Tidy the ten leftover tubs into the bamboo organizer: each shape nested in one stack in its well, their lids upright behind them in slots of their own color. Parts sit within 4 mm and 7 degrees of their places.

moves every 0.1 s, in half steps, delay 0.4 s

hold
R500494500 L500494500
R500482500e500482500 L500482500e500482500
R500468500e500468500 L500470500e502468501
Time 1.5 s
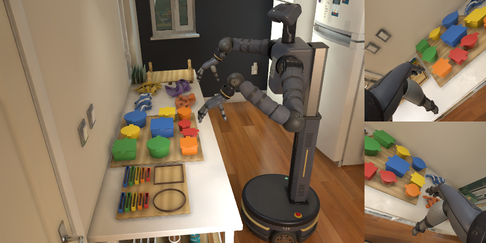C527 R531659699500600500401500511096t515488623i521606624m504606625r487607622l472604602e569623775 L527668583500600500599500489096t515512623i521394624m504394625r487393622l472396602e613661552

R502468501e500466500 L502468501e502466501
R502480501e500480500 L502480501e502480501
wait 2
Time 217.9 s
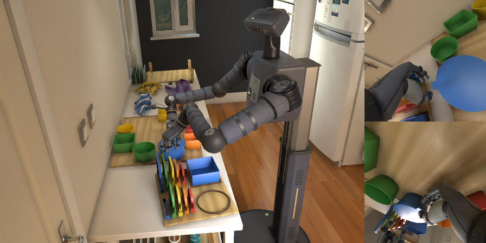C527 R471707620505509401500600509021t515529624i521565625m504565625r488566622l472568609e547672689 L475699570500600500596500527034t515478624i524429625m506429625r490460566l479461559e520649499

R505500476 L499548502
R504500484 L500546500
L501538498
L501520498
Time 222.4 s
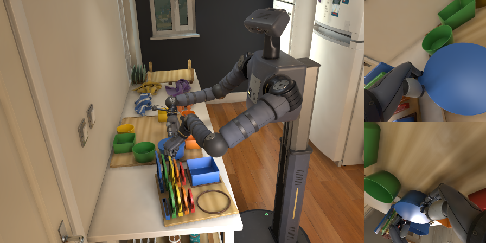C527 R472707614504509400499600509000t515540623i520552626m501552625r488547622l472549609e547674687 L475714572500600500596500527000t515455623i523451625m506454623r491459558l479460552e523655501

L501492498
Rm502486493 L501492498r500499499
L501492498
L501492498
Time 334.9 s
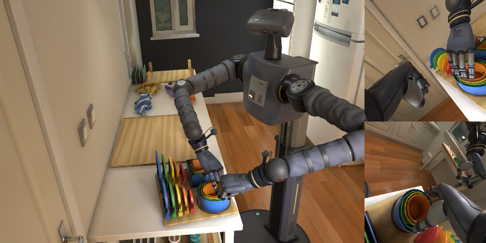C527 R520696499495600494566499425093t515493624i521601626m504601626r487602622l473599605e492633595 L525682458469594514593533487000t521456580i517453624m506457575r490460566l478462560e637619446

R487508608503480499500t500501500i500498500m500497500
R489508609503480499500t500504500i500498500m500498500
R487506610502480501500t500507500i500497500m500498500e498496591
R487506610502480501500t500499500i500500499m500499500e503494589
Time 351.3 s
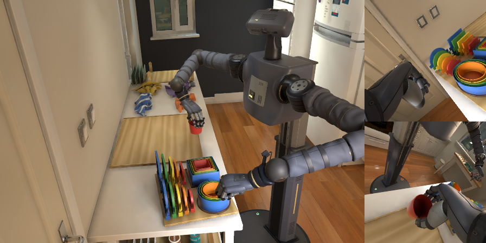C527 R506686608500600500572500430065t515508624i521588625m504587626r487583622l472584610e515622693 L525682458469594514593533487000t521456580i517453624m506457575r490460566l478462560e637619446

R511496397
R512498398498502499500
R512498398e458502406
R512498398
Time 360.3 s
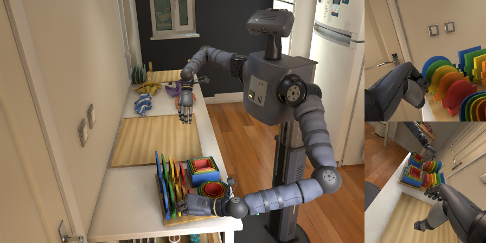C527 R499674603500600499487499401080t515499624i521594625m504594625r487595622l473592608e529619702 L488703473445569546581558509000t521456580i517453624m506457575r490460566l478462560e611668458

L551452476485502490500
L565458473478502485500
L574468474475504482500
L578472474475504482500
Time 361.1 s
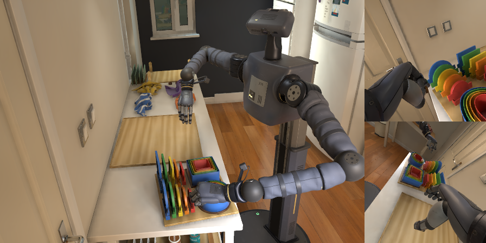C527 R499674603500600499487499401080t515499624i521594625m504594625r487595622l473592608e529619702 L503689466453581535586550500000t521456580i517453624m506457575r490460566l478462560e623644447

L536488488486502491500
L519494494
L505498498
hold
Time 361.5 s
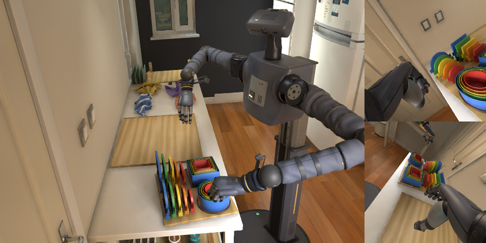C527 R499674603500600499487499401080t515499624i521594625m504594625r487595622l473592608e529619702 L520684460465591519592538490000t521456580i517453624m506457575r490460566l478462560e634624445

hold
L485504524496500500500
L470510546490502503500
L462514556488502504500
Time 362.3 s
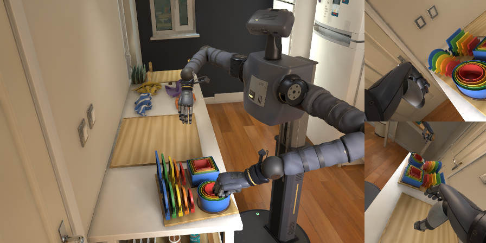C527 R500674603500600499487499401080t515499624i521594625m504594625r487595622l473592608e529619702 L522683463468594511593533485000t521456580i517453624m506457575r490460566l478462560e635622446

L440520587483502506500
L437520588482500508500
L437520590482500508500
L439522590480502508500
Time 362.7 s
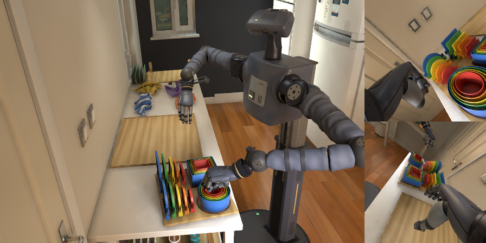C527 R499674603500600499487499401080t515499624i521594625m504594625r487595622l473592608e529619702 L513686475465594504592535481000t521456580i517453624m506457575r490460566l478462560e627636445

L446526576483502506500
L458532555488502504500
L473536526492502504500
L487538500
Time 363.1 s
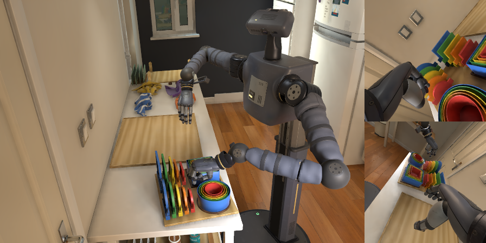C527 R499674603500600499487499401080t515499624i521594625m504594625r487595622l473592608e529619702 L499691494460591492590537476000t521456580i517453624m506457575r490460566l478462560e610660453

L496532492
L499522497
L499514504
L499512504
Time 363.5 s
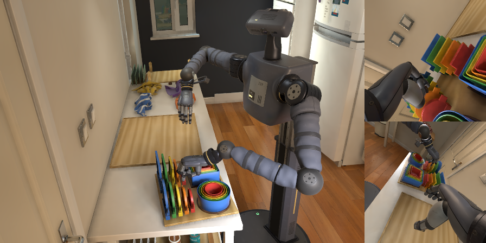C527 R499674604500600499487499401080t515499624i521594625m504594625r487595622l473592608e529619702 L489698506457589484588537471000t521456580i517453624m506457575r490460566l478462560e598673463

L501510503
hold
L501496498
L501488498
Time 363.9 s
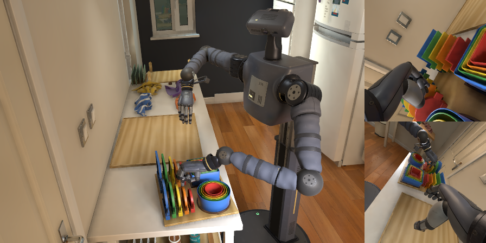C527 R499674603500600499487499401080t515499624i521594625m504594625r487595622l473592608e529619702 L488703505457589484588537471000t521456580i517453624m506457575r490460566l478462560e599675464

L502472501
L506454507
L519444490505498498500
L535444462510498497500
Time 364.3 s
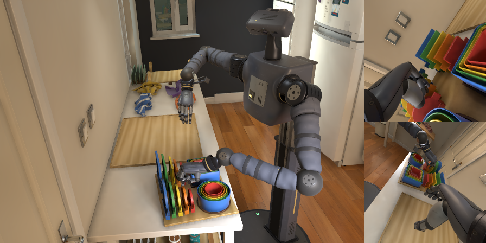C527 R499674603500600499487499401080t515499624i521594625m504594625r487595622l473592608e529619702 L489704505457589484588537471000t521456580i517453624m506457575r490460566l478462560e600675465

L546450440512498496500
L552456430515500495500
L552458423515500493500
L552458423515498493500
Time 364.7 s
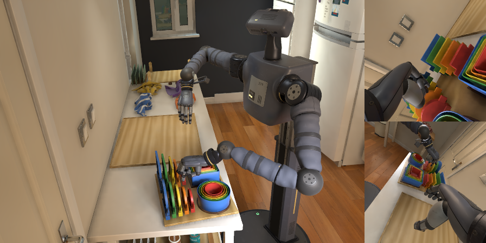C527 R499674604500600499487499401080t515499624i521594625m504594625r487595622l473592608e529619702 L490695505457589485588537472000t521456580i517453624m506457575r490460566l478462560e599672462

L551458425515498495500
L551460425515498495500
L552460423515498493500
L551460425515500493500
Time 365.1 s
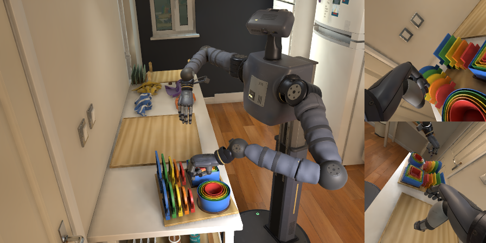C527 R500674603500600499487499401080t515499624i521594625m504594625r487595622l473592608e529619702 L501685491461592493590537476000t521456580i517453624m506457575r490460566l478462560e613656451

L550462429515500495500
L546464434513498494500
L537470446513498494500
L527476461510500497500
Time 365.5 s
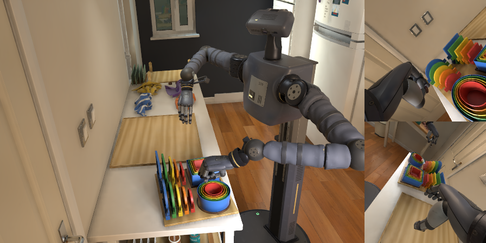C527 R499674603500600499487499401080t515499624i521594625m504594625r487595622l473592608e529619702 L513676475465594503592535482000t521456580i517453624m506457575r490460566l478462560e628633445

L515486476505500498500
L505496491503500499500
hold
hold
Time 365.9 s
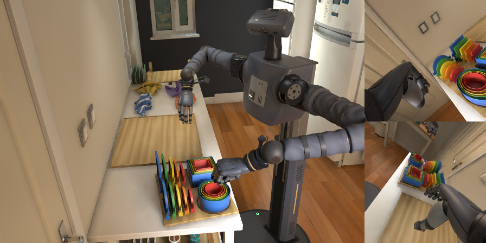C527 R500674603500600499487499401080t515499624i521594625m504594625r487595622l473592608e529619702 L523669461468594512593533486000t521456580i517453624m506457575r490460566l478462560e638615447

hold
Lt500499503i499495502m500500501
Lt499501517i498480504m499499513r500501506l500500501
Lt496519538i500461504m498487534r499497528l501503516
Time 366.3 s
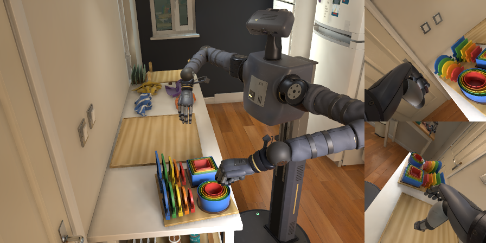C527 R499674603500600499487499401080t515499624i521594625m504594625r487595622l473592608e529619702 L525667458469594514593533487000t521456580i517453624m506457575r490460566l478462560e639612447

Lt494548540i503452500m498456546r497469552l499487540
Lt495551526i505461496m498446536r496441549l495453546
Lt498536507i504477495m500453517r498442527l494437527
Lt500517498m500474502r500460504l496447503
Lt500508498i501494498m500488500r501483498l499475494
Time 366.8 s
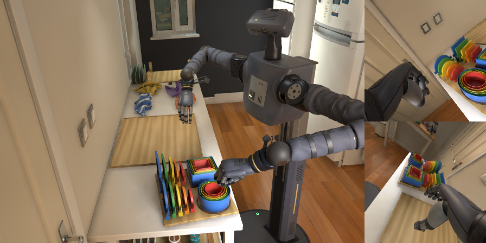C527 R499674603500600499487499401080t515499624i521594625m504594625r487595622l473592608e529619702 L525667458469594514593533487000t520458598i516435628m506456589r490461575l478463563e639612447

Ll500490495
hold
hold
Ll500499500
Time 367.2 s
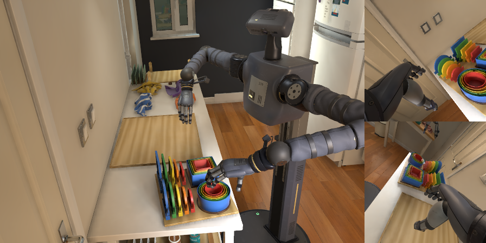C527 R499674603500600499487499401080t515499624i521594625m504594625r487595622l473592608e529619702 L525667458469594514593533487093t515508624i520399626m504399626r487401623l472406607e639612447

hold
hold
hold
hold
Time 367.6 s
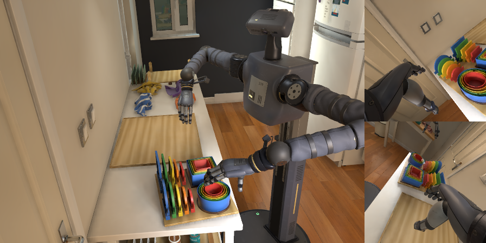C527 R499674603500600499487499401080t515499624i521594625m504594625r487595622l473592608e529619702 L525667458469594514593533487096t515512623i521397625m504394626r488394622l472396602e639612447

hold
hold
hold
hold
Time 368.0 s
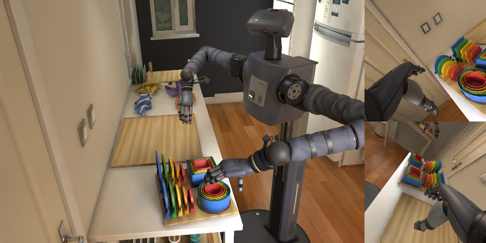C527 R499674603500600499487499401080t515499624i521594625m504594625r487595622l473592608e529619702 L525667458469594514593533487096t515513623i521397625m504394626r488394622l472396602e639612447

hold
hold
hold
hold
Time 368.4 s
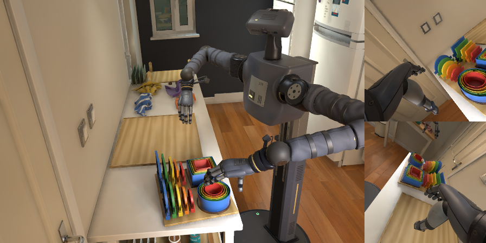C527 R499674603500600499487499401080t515499624i521594625m504594625r487595622l473592608e529619702 L525667458469594514593533487096t515513623i521397625m504394626r488394622l472396602e639612447

done
